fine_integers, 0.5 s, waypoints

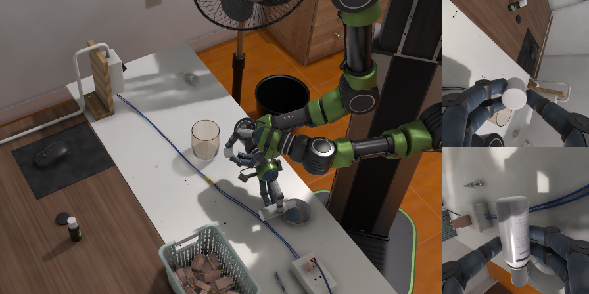R 301 -295 67, 56 44 -70, -58 -40 -71, 26, tips 0 -21 144, 12 22 146, -12 22 146. L 306 -433 288, -2 -81 -59, -24 -57 79, 16, tips 0 18 144, 12 -17 146, -12 -14 146. Camera 1376 -243 1593, -63 -13 -77, -24 97 3
30148,-29486,6678,-21295,10920,-4203,2586,0,-2128,14395,1151,2176,14600,-1151,2161,14644,30590,-43302,28789,21823,-2816,1105,1648,0,1784,14413,1152,-1726,14611,-1151,-1421,14588

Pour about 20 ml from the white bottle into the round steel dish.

30144,-29504,6986,-21606,10726,-4878,1096,0,535,13126,1151,45,13788,-1151,-250,13651,30589,-43294,28796,21823,-2813,1101,99,0,54,13705,1151,256,13723,-1151,-191,14080
